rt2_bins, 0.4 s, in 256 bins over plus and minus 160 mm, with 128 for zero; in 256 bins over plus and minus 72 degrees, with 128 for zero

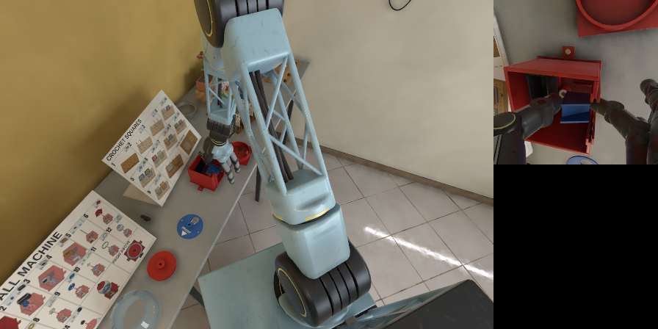R 642 63 87, 15 14 -98, -71 -67 -21, 36, tips 0 -30 175, 30 95 176, 0 29 177, -30 97 176. Base. Camera 10 175 919, 56 -23 -80, -38 -93 0

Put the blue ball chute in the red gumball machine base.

0 128 128 118 128 128 128 219 128 128 128 128 128 128 128 128 128 128 128 128 128 128 128
